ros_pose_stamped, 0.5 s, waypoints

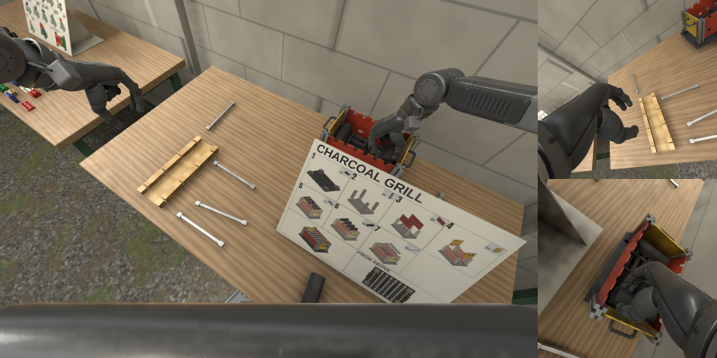R 481 -334 913, -27 -32 -91, 54 73 -42, 29, tips 16 22 124, 23 66 126, 6 66 125, -10 43 56, -22 42 50. L 441 300 1103, 0 0 -100, -92 40 0, 40, tips 15 -20 124, 24 -74 125, 6 -75 126, -10 -40 66, -21 -39 60. Base. Head 0 58. Camera 61 0 1456, 53 0 -85, 0 -100 0
right_pose: {position: {x: 0.4809, y: -0.3338, z: 0.9126}, orientation: {x: -0.306, y: -0.927, z: 0.200, w: 0.079}}
right_gripper: {position: 0.0288}
right_thumb: {thumb_x: 0.0161, thumb_y: 0.0224, thumb_z: 0.1242}
right_index: {index_x: 0.0234, index_y: 0.0659, index_z: 0.1256}
right_middle: {middle_x: 0.0062, middle_y: 0.0663, middle_z: 0.1253}
right_ring: {ring_x: -0.0102, ring_y: 0.0426, ring_z: 0.0555}
right_little: {little_x: -0.0218, little_y: 0.0419, little_z: 0.0503}
left_pose: {position: {x: 0.4406, y: 0.2999, z: 1.1030}, orientation: {x: 0.549, y: -0.836, z: 0.000, w: 0.000}}
left_gripper: {position: 0.0397}
left_thumb: {thumb_x: 0.0151, thumb_y: -0.0197, thumb_z: 0.1245}
left_index: {index_x: 0.0241, index_y: -0.0741, index_z: 0.1254}
left_middle: {middle_x: 0.0063, middle_y: -0.0746, middle_z: 0.1257}
left_ring: {ring_x: -0.0096, ring_y: -0.0400, ring_z: 0.0659}
left_little: {little_x: -0.0210, little_y: -0.0391, little_z: 0.0596}
base: {forward: 0.0000, left: 0.0000, turn_left: 0.000}
head: {pan: 0.001, tilt: 1.013}

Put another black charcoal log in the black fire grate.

right_pose: {position: {x: 0.4771, y: -0.3378, z: 0.8856}, orientation: {x: -0.306, y: -0.927, z: 0.200, w: 0.079}}
right_gripper: {position: 0.0142}
right_thumb: {thumb_x: 0.0182, thumb_y: 0.0405, thumb_z: 0.1194}
right_index: {index_x: 0.0227, index_y: 0.0567, index_z: 0.1234}
right_middle: {middle_x: 0.0060, middle_y: 0.0575, middle_z: 0.1220}
right_ring: {ring_x: -0.0103, ring_y: 0.0429, ring_z: 0.0552}
right_little: {little_x: -0.0212, little_y: 0.0410, little_z: 0.0509}
left_gripper: {position: 0.0400}
left_thumb: {thumb_x: 0.0152, thumb_y: -0.0196, thumb_z: 0.1245}
left_index: {index_x: 0.0241, index_y: -0.0742, index_z: 0.1253}
left_middle: {middle_x: 0.0063, middle_y: -0.0747, middle_z: 0.1257}
left_ring: {ring_x: -0.0097, ring_y: -0.0399, ring_z: 0.0659}
left_little: {little_x: -0.0207, little_y: -0.0391, little_z: 0.0597}
base: {forward: 0.0000, left: -0.0001, turn_left: 0.000}
